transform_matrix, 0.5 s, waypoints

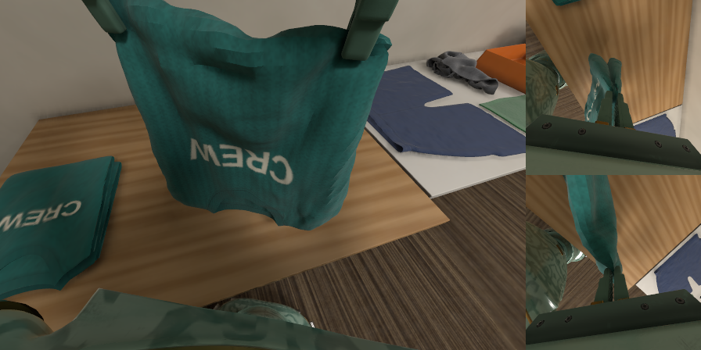R 371 -41 397, 20 -2 -98, 97 -10 20, 5. L 394 187 399, 19 -2 -98, 98 -10 20, 6. Base. Head 9 54. Camera 190 10 448, 58 9 -81, 15 -99 0
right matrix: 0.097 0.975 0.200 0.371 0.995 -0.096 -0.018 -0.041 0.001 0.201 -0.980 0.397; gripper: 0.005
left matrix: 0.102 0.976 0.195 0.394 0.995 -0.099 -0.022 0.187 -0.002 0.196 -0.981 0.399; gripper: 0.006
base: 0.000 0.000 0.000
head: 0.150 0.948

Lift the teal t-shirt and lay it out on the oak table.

right matrix: 0.099 0.975 0.201 0.370 0.995 -0.097 -0.020 -0.040 0.000 0.202 -0.979 0.397; gripper: 0.000
left matrix: 0.103 0.975 0.196 0.393 0.995 -0.101 -0.024 0.188 -0.004 0.198 -0.980 0.399; gripper: 0.005
base: 0.029 -0.052 -0.098
